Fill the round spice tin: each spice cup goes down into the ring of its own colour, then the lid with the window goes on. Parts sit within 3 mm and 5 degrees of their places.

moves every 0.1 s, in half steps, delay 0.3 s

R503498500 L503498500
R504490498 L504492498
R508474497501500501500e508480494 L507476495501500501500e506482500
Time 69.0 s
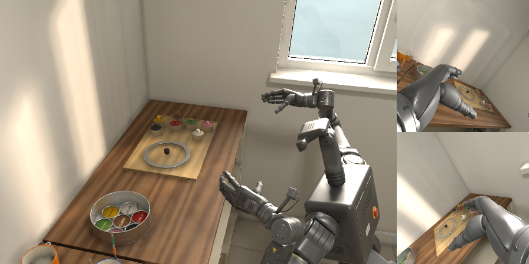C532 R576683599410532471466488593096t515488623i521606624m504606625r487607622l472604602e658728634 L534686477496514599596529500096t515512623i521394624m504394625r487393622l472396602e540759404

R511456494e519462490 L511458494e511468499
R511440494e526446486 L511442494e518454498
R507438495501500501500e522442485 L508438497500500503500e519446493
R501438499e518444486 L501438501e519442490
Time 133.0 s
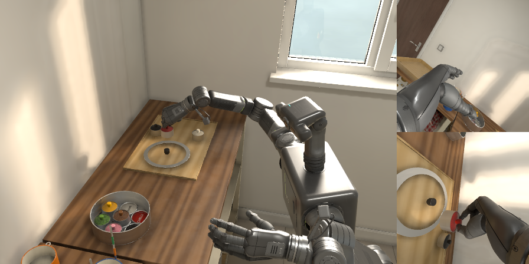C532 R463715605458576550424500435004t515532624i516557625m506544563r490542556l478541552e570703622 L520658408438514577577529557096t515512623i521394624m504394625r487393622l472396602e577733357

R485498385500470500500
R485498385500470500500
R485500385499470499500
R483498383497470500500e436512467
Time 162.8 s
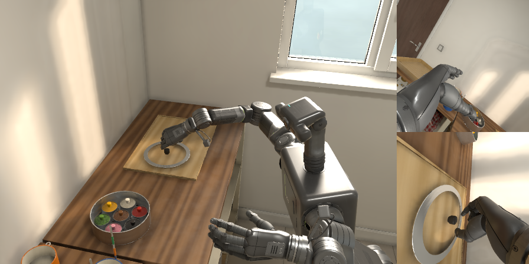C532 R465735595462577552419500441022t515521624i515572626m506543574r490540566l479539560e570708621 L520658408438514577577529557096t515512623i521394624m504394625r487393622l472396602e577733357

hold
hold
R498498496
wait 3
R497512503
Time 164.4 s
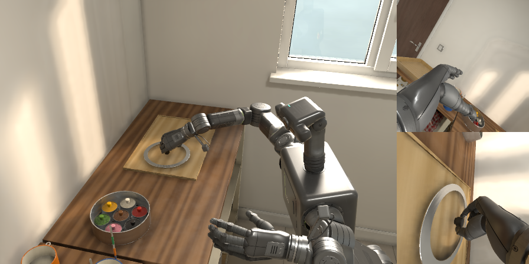C532 R464741595462577552419500441012t515527625i515565626m507543574r490540566l479539560e570709621 L520658407438514577577529557096t515512623i521394624m504394625r487393622l472396602e577733357

R500494500t501515496i502485495l501500497
R500486500t501516496i502484495m500500497r500500497
R500466500m500500497r500500497l501501497
R500446497m500500497r500500497
R496422486500498500500t501515496m500500497r500500497l500500498
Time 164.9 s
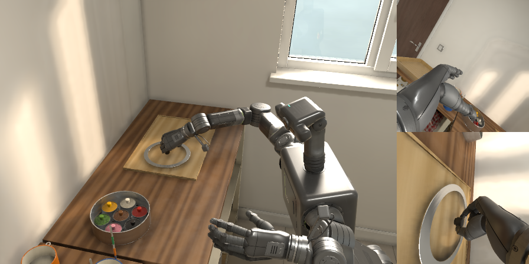C532 R464741595462577551419500441011t515527624i515562626m507544571r490540563l479539557e569709621 L520658408438514577577529557096t515512623i521394624m504394625r487393622l472396602e577733357

R493412469m500500497r500500497l500500498
R482424442500488500500e442508481
R475450414500480500500m500500497r500501498l500501498
R470476398500474500500
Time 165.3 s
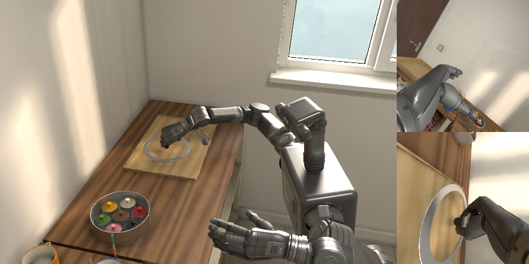C532 R463730594462577551420500440011t515528624i515562626m507544568r490540560l479540554e568709621 L520658408438514577577529557096t515512623i521394624m504394625r487393622l472396602e577733357

R468490391500474500500
R467494393500476500500m500501498r499501499l500501499
R465494389500476500500
R467494390500476500500
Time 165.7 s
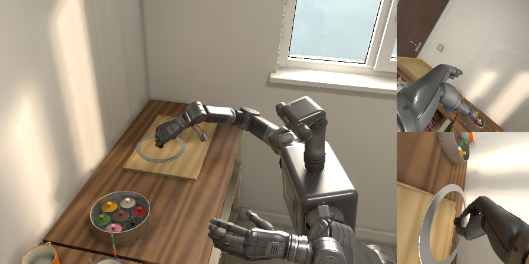C532 R459721580457577547427500432011t515528624i515562626m507544565r490540558l479540552e555711616 L520658408438514577577529557096t515512623i521394624m504394625r487393622l472396602e577733357

R467496390500474500500r500501499
R468496391499474501500
R468494391499474501500
R468494391499476501500e438498440
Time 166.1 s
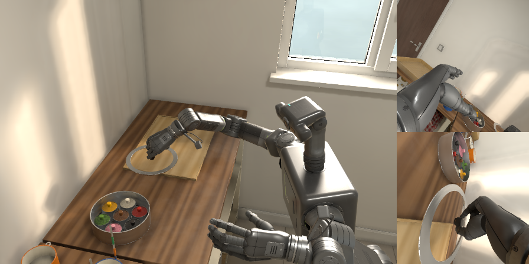C532 R451721555449577538440501420011t515528624i515562626m507545563r490541557l478541551e541716607 L520659407438514577577529557096t515512623i521394624m504394625r487393622l472396602e577733357

R467494393501476501500
R467494393501476501500
R468494391499476501500
R468494391499476501500
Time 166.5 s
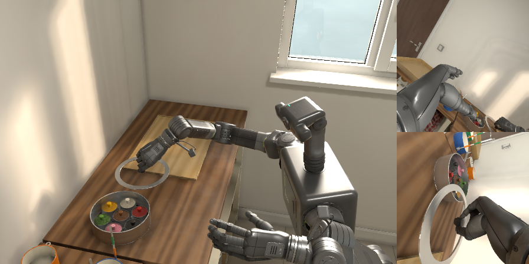C532 R444721534443577529455500411011t515528624i515562626m507545563r490542556l478541551e528717595 L520659407438514577577529557096t515512623i521394624m504394625r487393622l472396602e577733357

R470500396499478501500
R467502396499480501500
R469508403500484500500
R475508419
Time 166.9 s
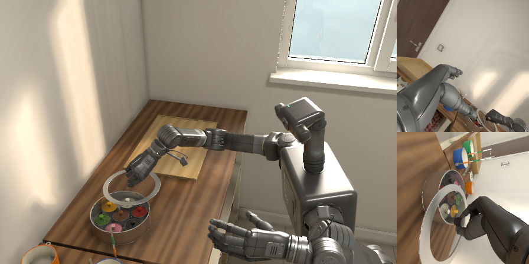C532 R438720512439577520469501405011t515528624i515562626m507545563r490542556l478541551e518716581 L520659407438514577577529557096t515512623i521394624m504394625r487393622l472396602e577733356

R484506443
R493504472499500501500
hold
hold
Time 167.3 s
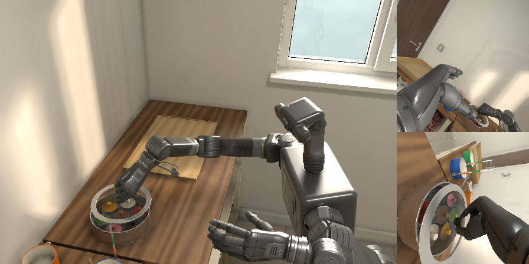C532 R432722494438577515478501402011t515528624i515562626m507545563r490542556l478541551e511715566 L520659407438514577577529557096t515512623i521394624m504394625r487393622l472396602e577733356

hold
hold
hold
hold
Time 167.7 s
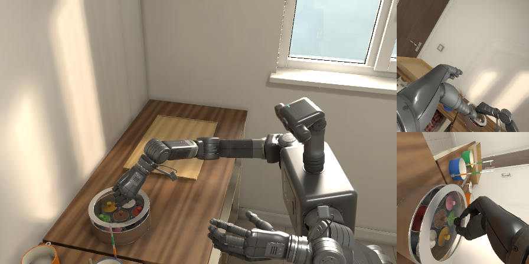C532 R431723492438577514478500402011t515528624i515562626m507545563r490542556l478541551e510715563 L520659407438514577577529557096t515512623i521394624m504394625r487393622l472396602e577733356

R504496504
hold
hold
hold
R501504501
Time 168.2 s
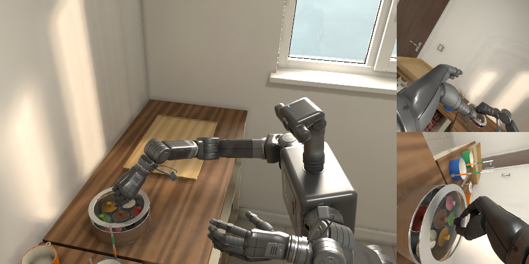C532 R431723492438577514478500402011t515528624i515562626m507545563r490542556l478541551e510715563 L520659407438514577577529557096t515512623i521394624m504394625r487393622l472396602e577733356

R503512500
R503518500
R503518500
R501516501
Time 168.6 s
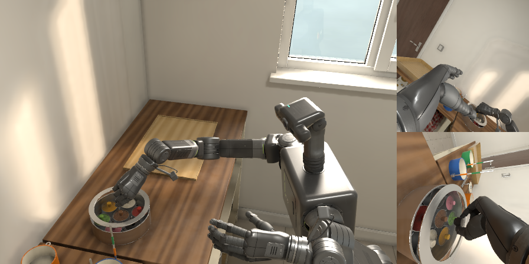C532 R431723492438577514478500402011t515528624i515562626m507545563r490542556l478541551e510715563 L520659407438514577577529557096t515512623i521394624m504394625r487393622l472396602e577733356

R501516501
R503510503
hold
hold
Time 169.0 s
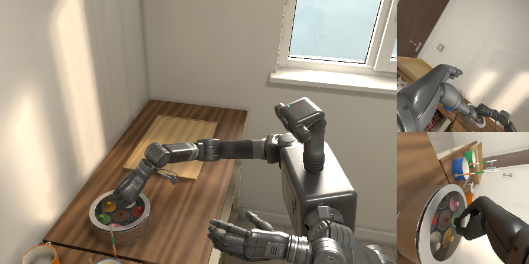C532 R431727491438577514478500402011t515528624i515562626m507545563r490542556l478541551e511718563 L520659407438514577577529557096t515512623i521394624m504394625r487393622l472396602e577733356

hold
R500502503t500519495i503482494r500501500
R499506501t502525491i505475490
R499510501t502526490i505474489
R497512503t503527490i505473489r500501499
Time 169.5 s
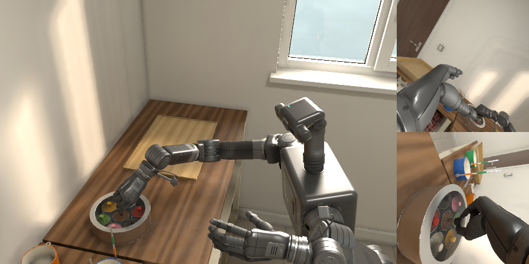C532 R431729492438577514478500402011t515528624i515562626m507545563r490542556l478541551e511719563 L520659407438514577577529557096t515512623i521394624m504394625r487393622l472396602e577733356

R497516503
R499518504
hold
hold
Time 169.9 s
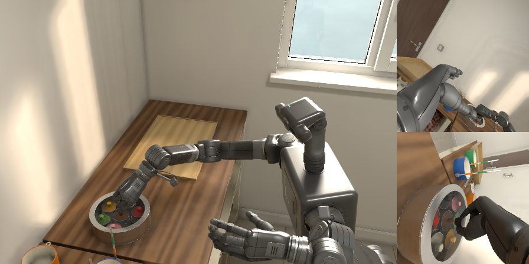C532 R431729491437576514478500402010t514529624i515562626m507545563r490543556l478541551e511719563 L520659407438514577577529557096t515512623i521394624m504394625r487393622l472396602e577733357

R500508503t503520494i504479493
R503500503t501507498i501493498
R503498503t500499500i500501500
Rt500499500
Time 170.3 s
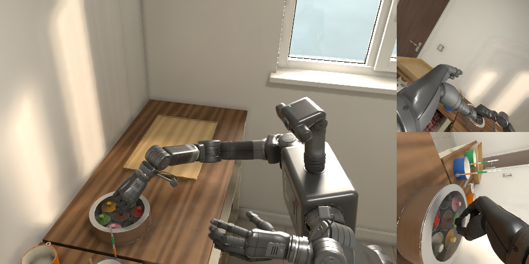C532 R431729491437576514478499402010t513529624i515562626m507545563r490543556l478541551e511719563 L520659407438514577577529557096t515512623i521394624m504394625r487393622l472396602e577733357

R503496503t500498500i500501500
R503488503t500498500i500501500
R503468503t501495500i500506499m500500502r500499501l500499501
R506446502t501498500i500504499r500499502l500498502
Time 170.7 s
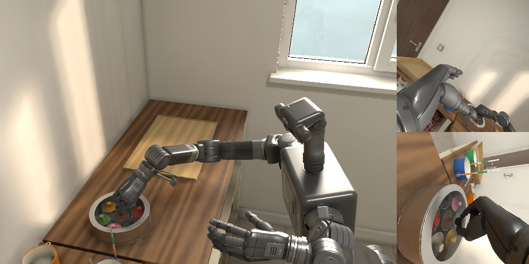C532 R431729492438577514478500402013t513527624i515565626m507545563r490543556l478541551e511719563 L520659407438514577577529557096t515512623i521394624m504394625r487393622l472396602e577733356

R523422507t501494500i500508499m500500504r500498506l500499503e496456507
R546408514t501490500i500510500m499500506r500499504
R572408524t501485500i500514500m499500506l501499505
R585426528t501489500m500500505r500500502
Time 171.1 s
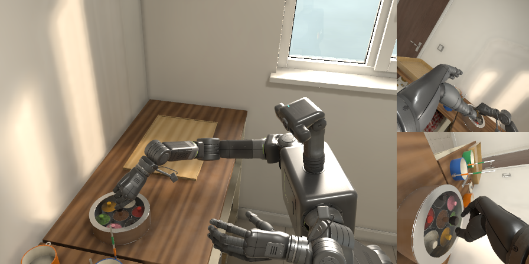C532 R431723492438577514478500402019t514523624i515570625m507545565r490542557l478540552e510716563 L520658407438514577577529557096t515512623i521394624m504394625r487393622l472396602e577733356

R577446525m500499504l501499504
R556464518t500499500m500499503r500500502
R532480509r500500502
R513490506l500500501
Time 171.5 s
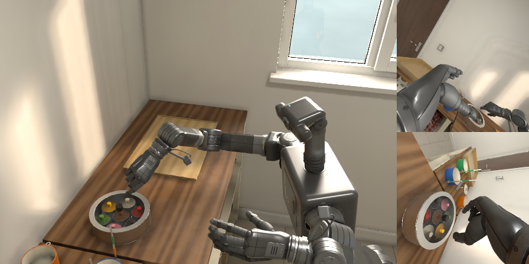C532 R445707496437577514478500402039t515510624i515583625m506545571r490541562l479539557e511709569 L520659407438514577577529557096t515512623i521394624m504394625r487393622l472396602e577733357

Rr500500502
hold
Rr500499501
Rr500499501
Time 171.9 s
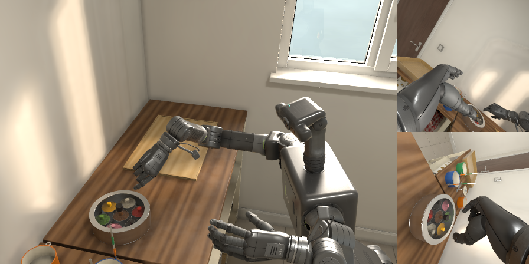C532 R450703497438577514478500402040t515509624i515584625m506544574r490541564l479539559e512707572 L520659407438514577577529557096t515512623i521394624m504394625r487393622l472396602e577733357

hold
hold
hold
hold
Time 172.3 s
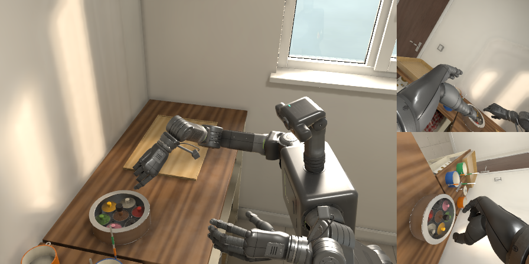C532 R450703498438577514478500402040t515509624i515584625m506544574r490540566l479539559e512707572 L520659407438514577577529557096t515512623i521394624m504394625r487393622l472396602e577733357

hold
hold
hold
hold
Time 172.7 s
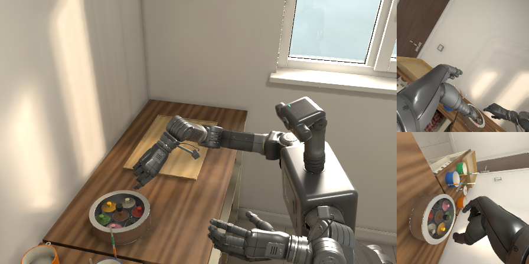C532 R450703498438577514478500402040t515509624i515584625m506544574r490540566l479539559e512707572 L520659407438514577577529557096t515512623i521394624m504394625r487393622l472396602e577733357

done
